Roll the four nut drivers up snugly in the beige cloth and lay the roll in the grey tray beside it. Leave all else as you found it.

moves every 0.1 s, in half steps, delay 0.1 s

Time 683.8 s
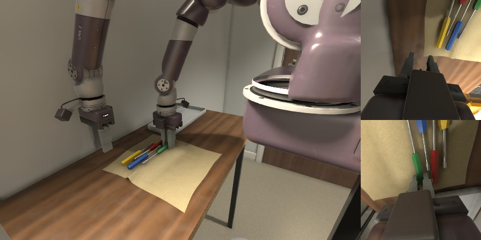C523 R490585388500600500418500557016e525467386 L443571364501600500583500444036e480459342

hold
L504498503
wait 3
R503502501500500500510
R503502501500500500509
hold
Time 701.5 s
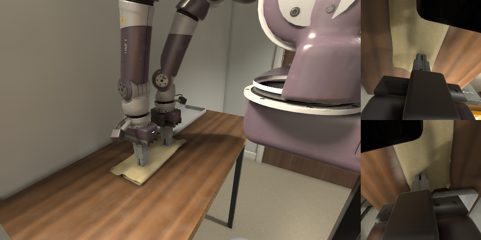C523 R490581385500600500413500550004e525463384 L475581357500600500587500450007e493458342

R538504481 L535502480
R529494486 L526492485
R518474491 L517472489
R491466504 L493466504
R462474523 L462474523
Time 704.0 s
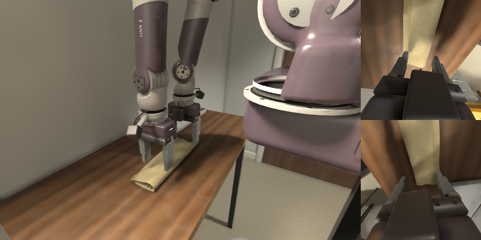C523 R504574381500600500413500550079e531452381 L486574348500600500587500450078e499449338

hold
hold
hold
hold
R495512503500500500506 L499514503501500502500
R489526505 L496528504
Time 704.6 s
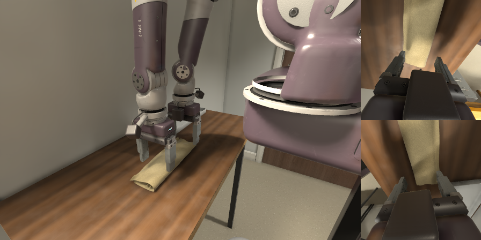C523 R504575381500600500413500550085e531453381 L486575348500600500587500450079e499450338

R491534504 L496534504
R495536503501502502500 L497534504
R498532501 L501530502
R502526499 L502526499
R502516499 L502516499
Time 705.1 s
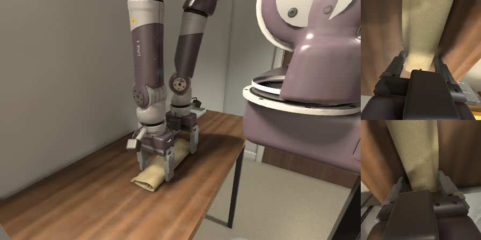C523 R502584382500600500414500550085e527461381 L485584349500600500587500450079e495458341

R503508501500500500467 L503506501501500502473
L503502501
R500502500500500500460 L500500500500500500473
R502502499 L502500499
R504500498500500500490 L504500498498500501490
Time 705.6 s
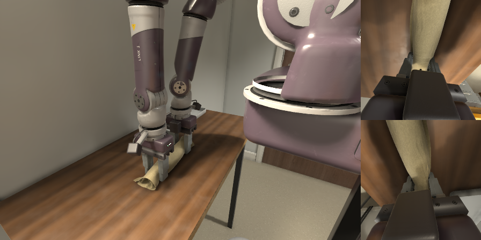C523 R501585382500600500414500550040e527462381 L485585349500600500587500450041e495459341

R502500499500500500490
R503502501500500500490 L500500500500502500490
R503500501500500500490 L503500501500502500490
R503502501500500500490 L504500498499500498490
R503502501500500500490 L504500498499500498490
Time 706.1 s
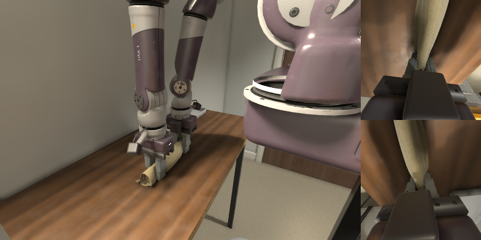C523 R502585382500600500413499549023e527462381 L485585349499600500587501450022e495459341

R501502502500502500490 L504500498500500500490
R500502500500502500490
R500502500500504500490
hold
hold
hold
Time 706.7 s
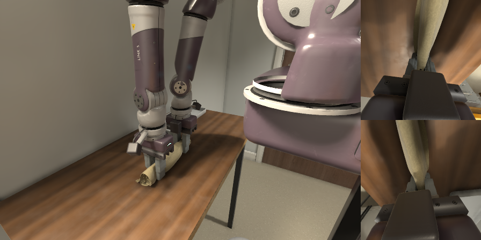C523 R502585382500600500413500549023e527462381 L485585349499600500587501450022e495459341

hold
R501482502 L504480500
R501460502 L504458500
R501440506500502500500 L504440504
R505434515 L506434517
R512450546500502500500 L509448549500502500500
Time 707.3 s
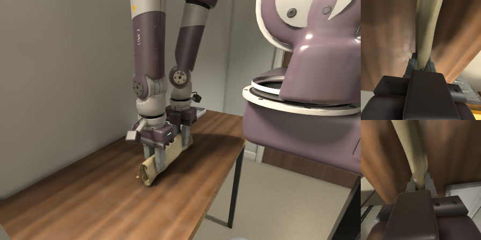C523 R502574383499600500413499550023e531453382 L485574351499600500587501450022e499449339

R516470577501502502500 L512470579501504502500
R519488596501504502500 L514488600501504502500
R520496604504504503500 L516496608503504501500
R521498606504504503500 L518498612504504503500
R522498607504502503500 L519498611504504503500
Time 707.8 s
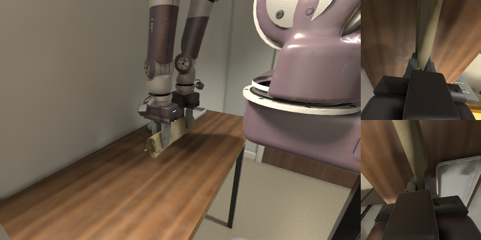C523 R506571408498600501415497553023e536449399 L488571376497600500585503447022e507450351

R522498607504504503500 L519498609504504503500
R519498606504504503500 L517498610505504502500
R519500606504504503500 L515498611505504502500
R519500606504504503500 L517500610504504503500
R519498606504504503500 L517500610504504503500
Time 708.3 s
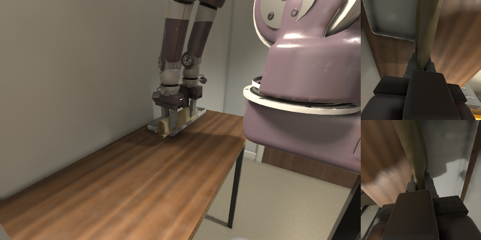C523 R511571434495600502417495555023e541451413 L492571402495600502583505445022e512456362

R519498605504502503500 L517498610504504503500
R519500596504502503500 L514498600505502502500
R515500584504504503500 L511500586505502502500
R510506560504502503500 L506506562504502503500
R503512537 L503512537
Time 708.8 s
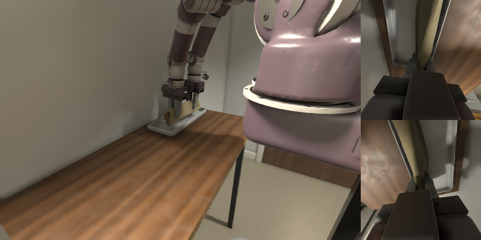C523 R515571459493600504419492558023e548455428 L496571428493600504582508443022e517468374

R499508516 L499510516
L499502503
hold
hold
hold
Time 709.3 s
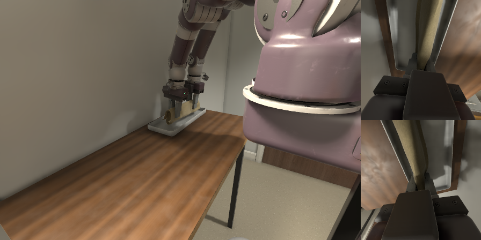C523 R515573462493600505419491557023e549458431 L496573432492600504581509443022e518474376

L501498497502500499500
R500498496
R499498494
hold
hold
hold
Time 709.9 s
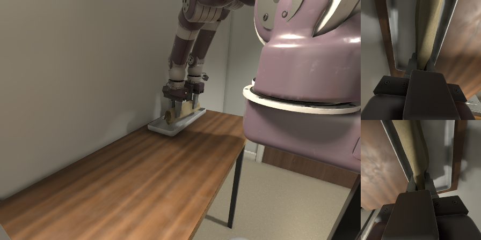C523 R515573462493600505419491557023e548458430 L496573431492600505582509443022e518473376

R498514501500498500500 L500514500500498500500
R496530504500496500500 L501530502500496500500
R495538507500496500500 L502538504502496499500
R494534505501496502500 L500534504502496499500
R495530503 L498530501
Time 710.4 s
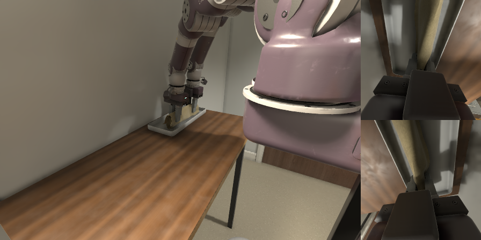C523 R514579464493600504417492555023e547464432 L496579432493600504583508445022e517479377

R497522499 L497524499
R499512498502500499500 L499514498
hold
R499502498
hold
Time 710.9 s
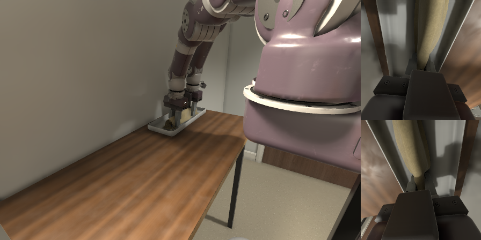C523 R513583464493600505417491554023e546469433 L495584433492600505584509446022e517484378

hold
R497500499 L497500499
R492500502500500500511 L494500501500500500512
R486496507 L487496504
R479490511500500500522 L479490511500500500517
R477482512 L475480512
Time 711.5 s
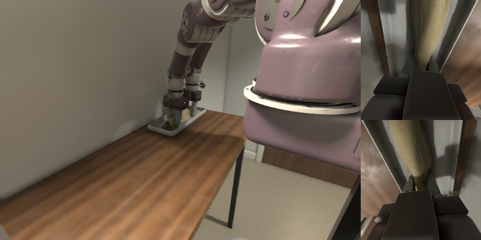C523 R512583465493600504416491554034e546470433 L494584434493600504584509446034e516486378

R479474511501500502504 L478474509501500502504
R480468510 L481468507
R483464506 L484464508
R490454503 L490454503
R498440501 L497442499
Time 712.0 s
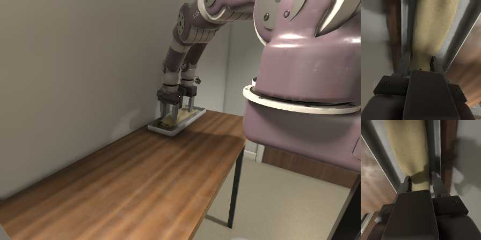C523 R506576468492600505417491554054e545466432 L488576437492600505584509446054e514483378

R510428493 L511428490
R521422485 L523420484
R531422478 L532420479
R539430474 L539430474
R534448479499500498500 L533448477
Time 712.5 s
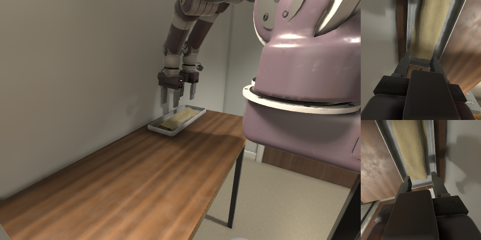C523 R511557466492600505417490554054e551448427 L492558435492600505583510446054e518464374

R525466483 L525466483499500498500
R513484489 L514484488
hold
hold
hold
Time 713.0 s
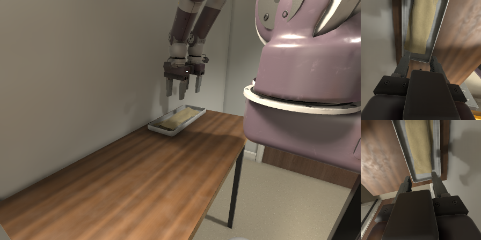C523 R515551463492600505417491554054e554444426 L497551432492600505584509446054e519458372

hold
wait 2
R503498496 L500498496
hold
R501496497 L500498496
hold
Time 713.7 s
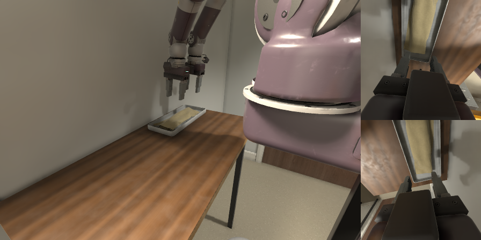C523 R515551463492600505417491554054e554444426 L497551432492600504584509446054e519458372

hold
hold
hold
hold
hold
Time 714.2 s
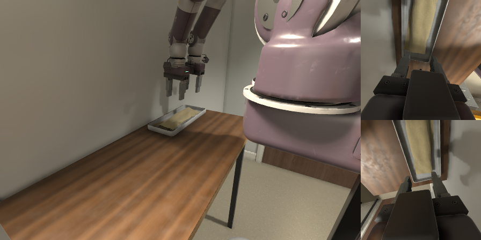C523 R515551463492600505417491554054e554444426 L497551432492600504584509446054e519458372

hold
hold
hold
hold
hold
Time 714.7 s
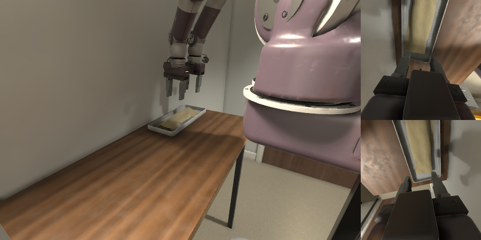C523 R515551463492600505417491554054e554444426 L497551432492600504584509446054e519458372

done
